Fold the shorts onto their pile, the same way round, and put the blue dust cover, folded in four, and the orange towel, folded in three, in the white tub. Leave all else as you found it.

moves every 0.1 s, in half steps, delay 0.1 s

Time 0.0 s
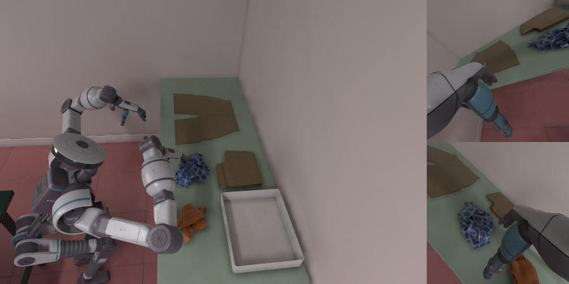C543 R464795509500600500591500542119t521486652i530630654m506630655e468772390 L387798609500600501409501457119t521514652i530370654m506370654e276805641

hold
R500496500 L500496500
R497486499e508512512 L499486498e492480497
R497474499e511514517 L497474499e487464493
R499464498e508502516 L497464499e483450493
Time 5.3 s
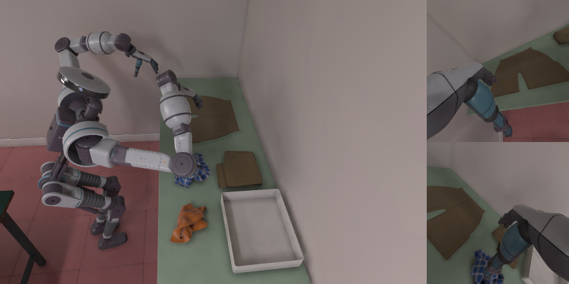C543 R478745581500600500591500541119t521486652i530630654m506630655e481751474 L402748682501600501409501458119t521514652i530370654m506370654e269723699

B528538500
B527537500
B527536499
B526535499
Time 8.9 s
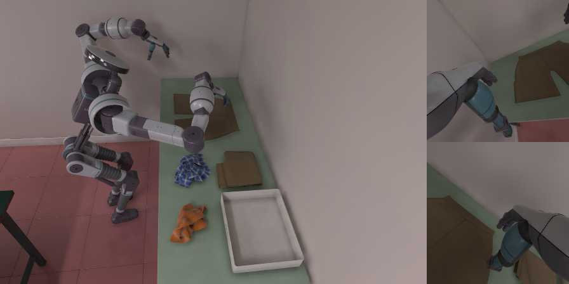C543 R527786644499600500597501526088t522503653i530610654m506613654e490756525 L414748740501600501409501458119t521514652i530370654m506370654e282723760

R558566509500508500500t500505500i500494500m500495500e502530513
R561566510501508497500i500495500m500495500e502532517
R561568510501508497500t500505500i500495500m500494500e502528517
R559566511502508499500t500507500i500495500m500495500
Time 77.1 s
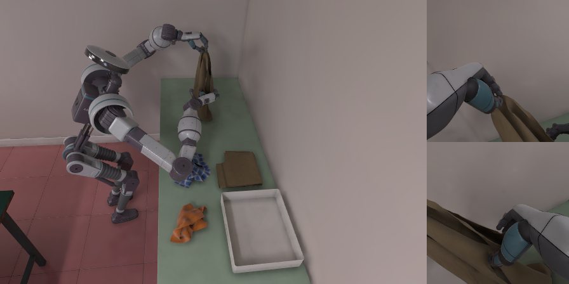C543 R509776671496521598600500504069t521514653i530605655m506603654e473800509 L498706690560580506422560483000t523448651i529429655m506432653e389745760

Rt500499500i500499500m500499500
Rt500499500i500497500m500498500
Ri500499500
Rt500503500i500497500m500497500
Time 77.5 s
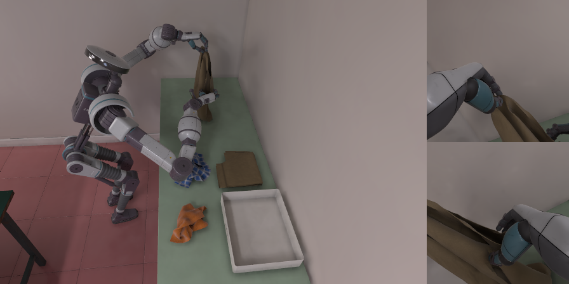C543 R509776671496521598600500504065t521516653i530601655m506601654e473800509 L498706690560580506422560483000t523448651i529429655m506432653e389745760

Rt500501500i500499500m500499500
Rt500507500i500495500m500498500
Rt500501500i500498500m500498500
Rt500504500i500497500
Rt500499500i501500500
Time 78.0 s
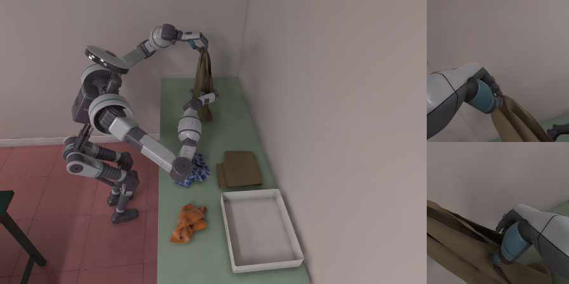C543 R509776671496521598600500504058t521520653i530597655m506598654e473800509 L498706690560580506422560483000t523448651i529429655m506432653e389745760

Rt500502500i500497500m500498500
Ri500499500m500499500
Rt501510498i500493499m500497499
Rt501518497i500488498m500494499
Rt502523495i500485497m500491498
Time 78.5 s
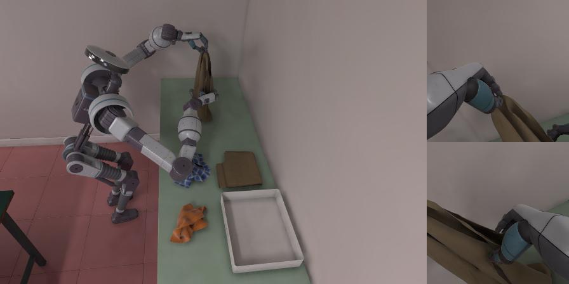C543 R509776671496521598600500504051t522523653i530594654m506596654e473800509 L498706690560580506422560483000t523448651i529429655m506432653e389745760

Rt501518496i500488498m500492499
Rt501513497i500490498m500492499
Rt500506500i500494500m500494500
Rt500506499i500494499m500494499
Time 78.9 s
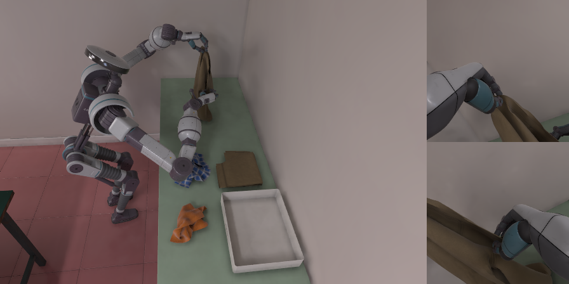C543 R509776671496521598600500504014t523547648i530577651m506586653e473800509 L498706690560580506422560483000t523448651i529429655m506432653e389745760

Rt500504500m500495500
Rt500506499i500494499m500494500
hold
Rt500507498i499492499m500495499
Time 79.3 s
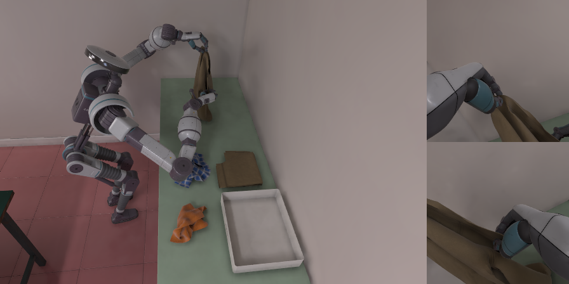C543 R509776671496521598600500504003t523552648i530573651m506579652e473800509 L498706690560580506422560483000t523448651i529429655m506432653e389745760

Rt500509497i499491498m500495499
Rt501510497
Rt501511497i500490497m500496500
Rt501511496i500489497
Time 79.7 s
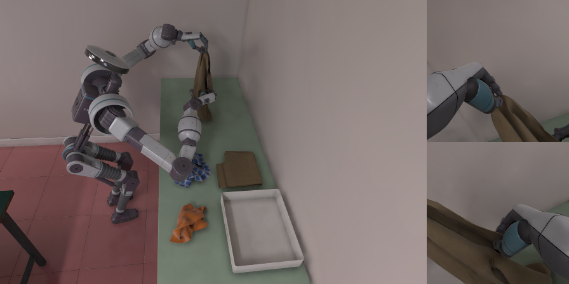C543 R509776671496521598600500504000t523552649i529572653m506573652e473800509 L498706690560580506422560483000t523448651i529429655m506432653e389745760

Rt501512495i500488496m500497499
Rt501513495i500487496m500497499
hold
hold
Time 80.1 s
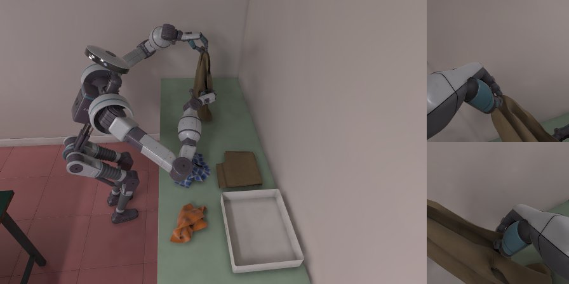C543 R509776671496521598600500504000t523552650i530572653m506570652e473800509 L498706690560580506422560483000t523448651i529429655m506432653e389745760

Rt501514495i499486495m500497500
hold
hold
Rt502515495i500485495m500497499
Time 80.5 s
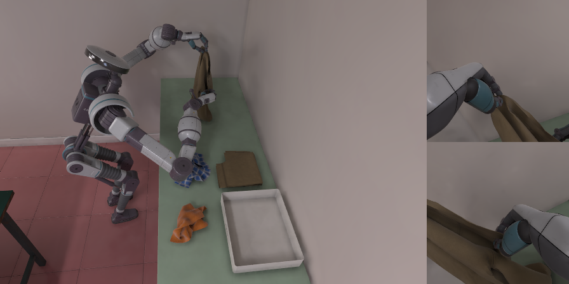C543 R509776671496521598600500504000t522552650i529572654m506569652e473800509 L498706690560580506422560483000t523448651i529429655m506432653e389745760

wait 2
Rt501516494i500484494m501496499
hold
Ri499483494
Rt501516493m500496498
Rt501517493
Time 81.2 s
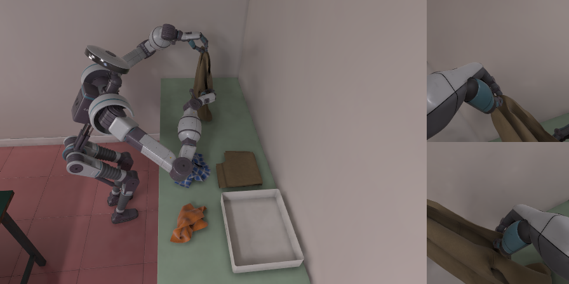C543 R509776671496521598600500504000t523553651i530572655m506568653e473800509 L498706690560580506422560483000t523448651i529429655m506432653e389745760

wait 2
R500492491496500497500 L498498501
R499482480491500496500 L497496504500502500500
R498470470486498494500e509442469 L495494507498504501500
R495462464482498491500e509432464 L495494512498504501500
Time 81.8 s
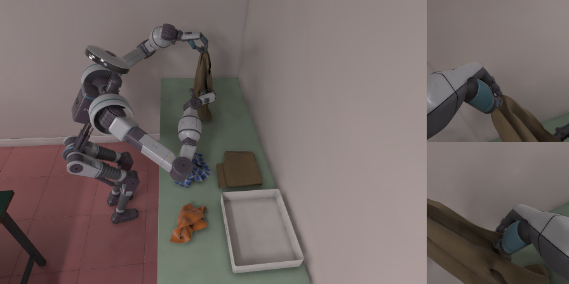C543 R509774669497524597600499503000t522553651i530572655m506568653e474798507 L498706690560580505422560484000t523448651i529429655m506432653e388745760

R495456458479498488500e507424461 L494494514498504501500
R495454455478498487500e503422461 L494494514498504501500
R495452455476498488500 L495494516497506499500
R495450460477498489500 L495496516499506498500
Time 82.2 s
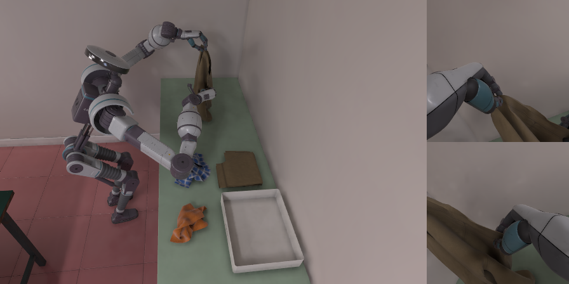C543 R508766660498538593599491505000t522553651i530572655m506568653e475782499 L496705693560580502421559485000t523448651i529429655m506432653e386746761

R495452464477498489500 L493498517500506500500
R493452468476498488500 L493498517498506501500
R491450473476496488500 L493496517498504501500
R492450479476498488500 L493498517498504501500
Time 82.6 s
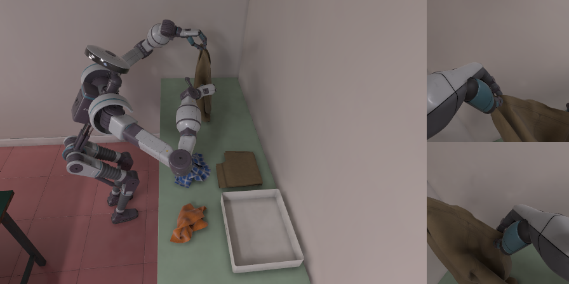C543 R507756652501553585598484508000t522553651i530572655m506568653e475769495 L495704696560580499420559488000t523448651i529429655m506432653e382748763

R493450486478500487500e513452512 L494498519498506501500
R488452490478502487500e515450517 L495500521499508503500
R487452493479502484500 L493500521499506503500e479498508
R487452493479502484500 L492500520499506503500
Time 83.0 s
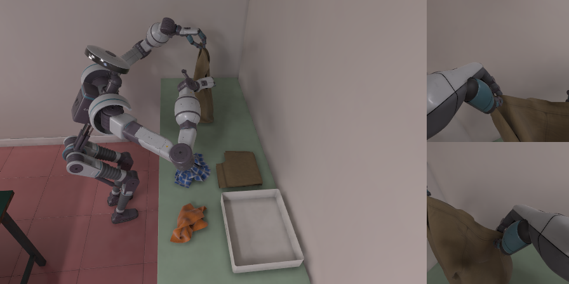C543 R505746648507566575596476512000t522553651i530572655m506568653e477759496 L494704700559581496419558491000t523448651i529429655m506432652e378749765

R487450493479502484500 L489500519501506502500
R487450493479504484500 L492502520501506502500
R488452495479504484500 L493502521499508503500
R487452496479504484500 L492504524499508503500
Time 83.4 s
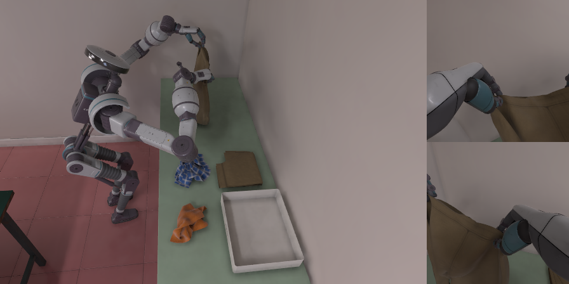C543 R503736646517576563593467515000t522553651i530572655m506568653e481750502 L492704704557582493418557495000t523448651i529429655m506432652e374750767

R486452498479502484500 L492504524499506503500
R485452496479502484500e508448530 L491504522501506502500e492506502
R487452496479504484500e510448529 L491504522501506502500e481506507
R487452496479504484500e506448530 L491506522499506503500e473500509
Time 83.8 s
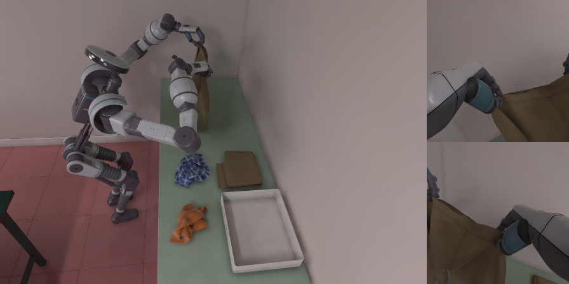C543 R501726645527582550589459519000t522553651i530572655m506568653e483740508 L490706709555583490417555499000t523448651i529429655m506433652e371752768

R484452499479502486500e505448531 L490506525499506503500e475502508
R485452501479504486500e503448532 L490508525499508503500e484512504
R487456500481504485500 L490508525501508502500e482510505
R487462502484502486500 L491508522501506502500
